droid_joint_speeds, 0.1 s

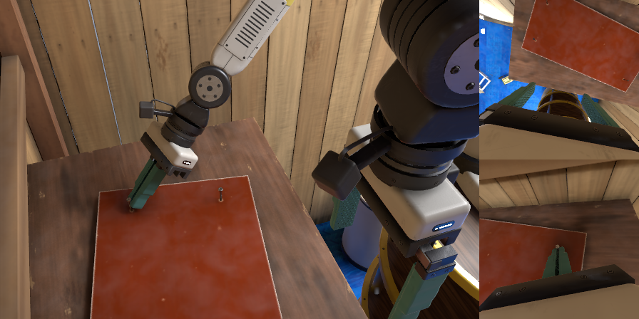R joints 33 43 24 100 0 3 -39, 762 -264 38, 63 17 -76, 26 -97 0, 3. L joints -8 13 1 90 -10 78 11, 555 138 306, 0 0 -100, 0 -100 0, 110. Camera 770 349 715, -23 -68 -70, -95 32 1

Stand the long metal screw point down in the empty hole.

[0.00, 0.00, 0.00, 0.00, 0.00, 0.00, 0.00, 0.82, 0.00, 0.00, 0.00, 0.00, 0.00, 0.00, 0.00, 0.00]
